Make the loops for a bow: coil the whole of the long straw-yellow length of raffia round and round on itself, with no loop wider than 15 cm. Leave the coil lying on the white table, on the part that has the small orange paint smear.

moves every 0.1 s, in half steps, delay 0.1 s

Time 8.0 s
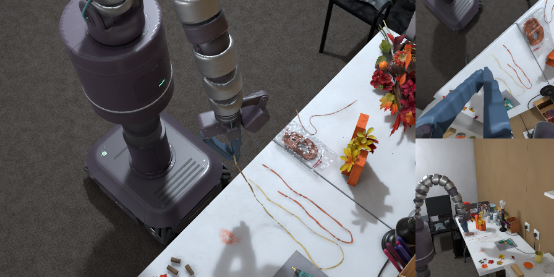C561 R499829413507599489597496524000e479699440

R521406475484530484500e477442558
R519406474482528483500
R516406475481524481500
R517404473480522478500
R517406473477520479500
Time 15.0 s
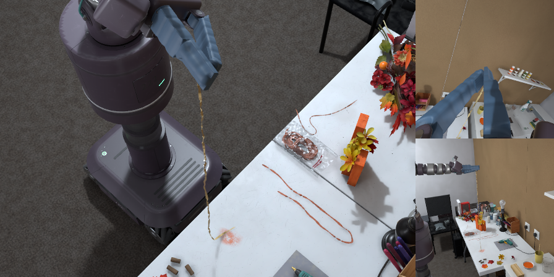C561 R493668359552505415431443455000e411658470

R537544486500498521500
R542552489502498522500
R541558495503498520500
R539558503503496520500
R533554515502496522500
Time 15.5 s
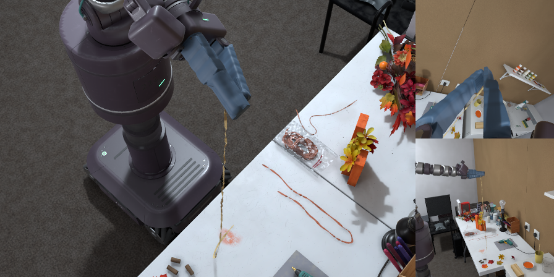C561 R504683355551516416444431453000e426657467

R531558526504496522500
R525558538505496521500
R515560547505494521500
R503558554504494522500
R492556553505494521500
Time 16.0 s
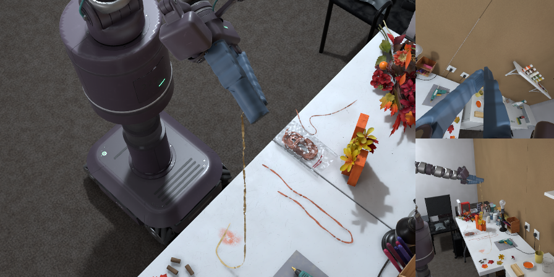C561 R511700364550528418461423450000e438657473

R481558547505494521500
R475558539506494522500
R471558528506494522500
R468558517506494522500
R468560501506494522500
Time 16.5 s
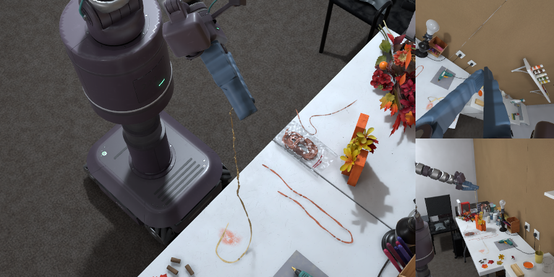C561 R505717375548541422480419445000e438659481

R471560491505492521500
R476558480505492521500
R482556474505492521500
R487558470505492521500
R489556469506492519500
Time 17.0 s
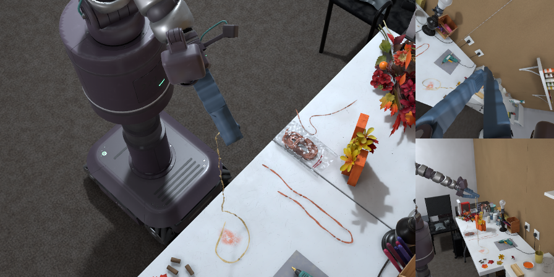C561 R499734370544553428501419441000e438661472

R496558470506490519500
R500558470504490518500
R503556470504490518500
R506556472504490518500
R512556474504488518500
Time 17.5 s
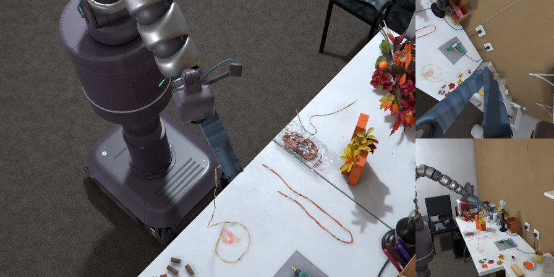C561 R499751360540564435521424438000e445666457

R518558480504488518500
R525556484505488516500
R528556490505488516500e554532468
R530558498503488515500
R532554508503488515500
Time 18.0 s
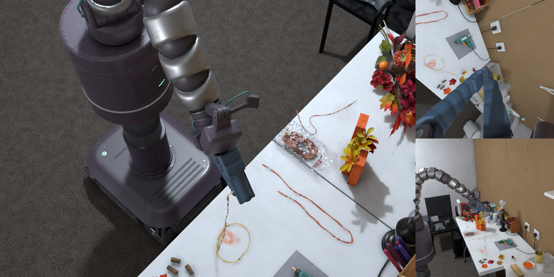C561 R505768355535574443540433438000e458674446

R528556515506488515500
R524556522506486515500
R518556530506486515500
R515558535506486515500
R509558539506486515500
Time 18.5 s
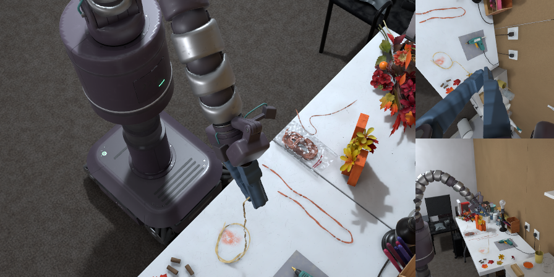C561 R513784360530582450557443441000e470682442

R501556544508484514500
R490554547508484514500
R480554546507486513500
R473556542507486513500
R466556534507484513500
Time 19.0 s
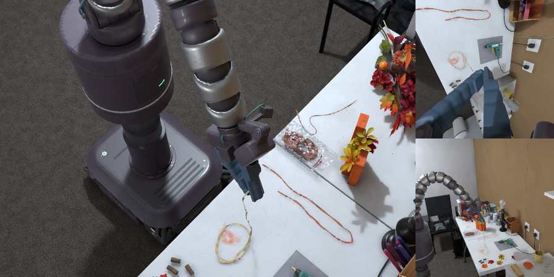C561 R511801372525588460572455447000e474688441

R458556523507484513500
R452558517507486513500
R451558510507486513500
R453556502507484513500
R456554492505484512500
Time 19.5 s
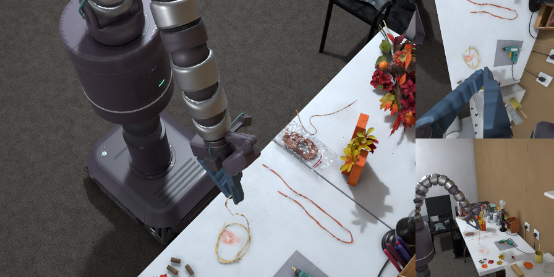C561 R499818377520593469584467456000e470694433

R460554485504486509500
R465556481504486509500
R469556477504484509500
R480554478504484509500
R489554478502484508500
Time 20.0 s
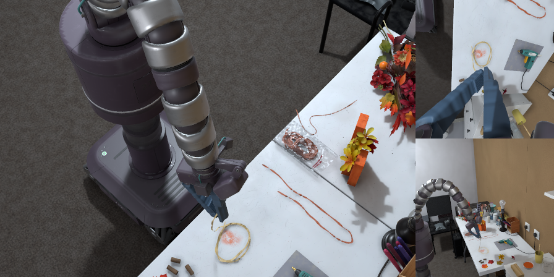C561 R489834372515596476592478469000e466705418

R499554481501484507500
R501556489499484506500
R508550493498484504500
R514548499500484504500
R516546504500484504500
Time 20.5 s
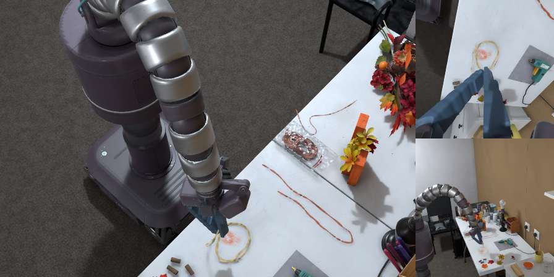C561 R490850368513597481597484483000e468719409

R516542509498484504500
R514538512498484504500
R515532515498484504500
R512526516496484503500
R507524517496484503500
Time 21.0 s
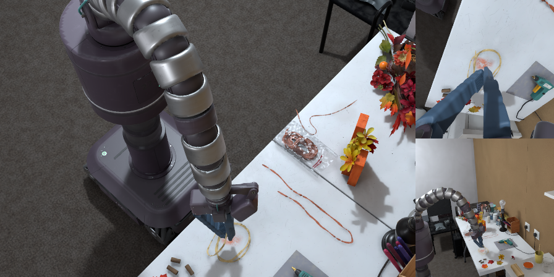C561 R494862370511598482599489499000e474730407

R504522518499486502500
R503518515499488502500
R500514513499490502500
R501510512499492502500
R500506509
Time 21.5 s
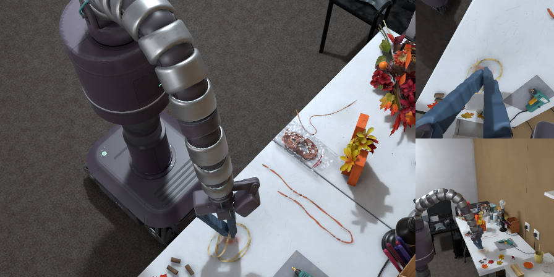C561 R495868373511598482599491511000e476735407

R499502506500498500500
hold
hold
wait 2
R499498502500500500525
hold
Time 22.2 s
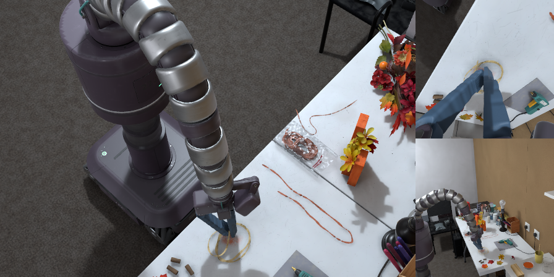C561 R495869374511598482599491512000e476736407

hold
hold
hold
hold
R501494503
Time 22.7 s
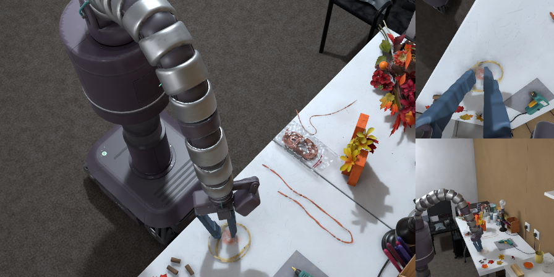C561 R495869374511598482599491513025e476736407

R501484503
R498468504500500500510
R498444504
R494424506500500500520
R486408513
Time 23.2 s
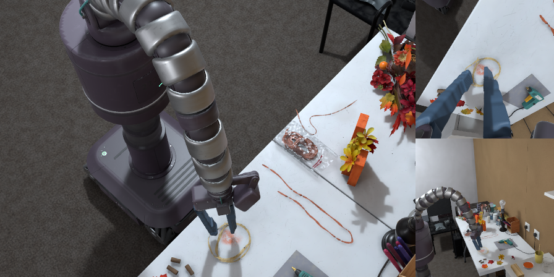C561 R495860375511598482599491512039e475730409

R475400521499500502511e481414540
R467398528e474412543
R463402535502500501506e468414546
R462400536
R460406535
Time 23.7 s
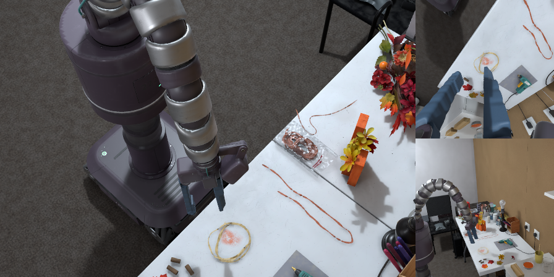C561 R487834382512597481599490512060e467706420

R463410530
R469424528
R477444522
R486468513
R494482503
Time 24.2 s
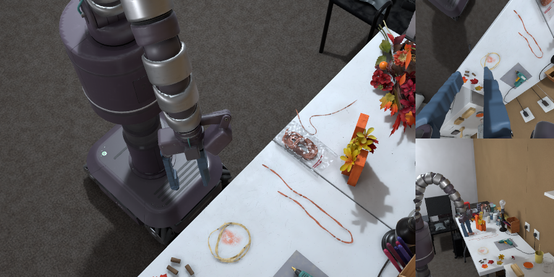C561 R479815389512598481599490512060e457688433

hold
hold
hold
hold
hold
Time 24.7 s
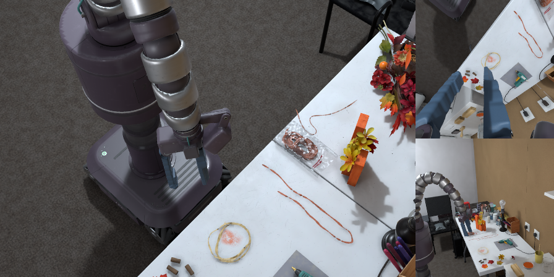C561 R479814389511598482599491512060e457687433

hold
hold
hold
hold
hold
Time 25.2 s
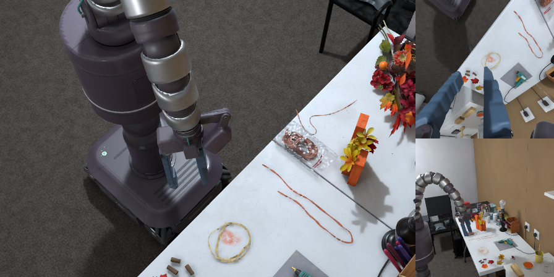C561 R479814389511598482599491512060e457687433

done
